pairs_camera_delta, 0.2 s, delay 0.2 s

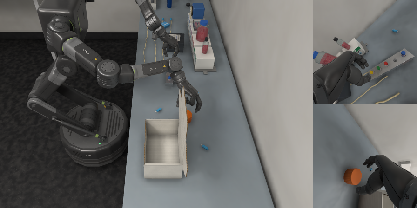R 152 15 1285, -14 91 38, 95 23 -21, 77, tips 15 1 124, 24 93 126, 6 92 126, -10 40 66, -22 39 59. L 82 -289 1549, -1 69 72, -100 -7 5, 25, tips 15 -26 125, 24 -66 125, 6 -67 125, -10 -40 66, -21 -39 60. Base. Camera 1018, 0 -69 -72

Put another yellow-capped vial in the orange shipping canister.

R: position x=-1 y=+1 z=-1 rotation rx=-0.4 ry=+0.3 rz=-0.3 thumb thumb_x=+0 thumb_y=+0 thumb_z=+0 index index_x=+0 index_y=+0 index_z=+0 middle middle_x=+0 middle_y=+0 middle_z=+0 ring ring_x=+0 ring_y=+0 ring_z=+0 little little_x=+0 little_y=+0 little_z=+0 | L: position x=+8 y=+6 z=+11 rotation rx=+0.1 ry=+0.7 rz=-0.2 grip=-4 thumb thumb_x=+0 thumb_y=-2 thumb_z=+0 index index_x=+0 index_y=+2 index_z=-1 middle middle_x=+1 middle_y=+2 middle_z=+0 ring ring_x=+0 ring_y=+0 ring_z=+0 little little_x=+0 little_y=+0 little_z=-1
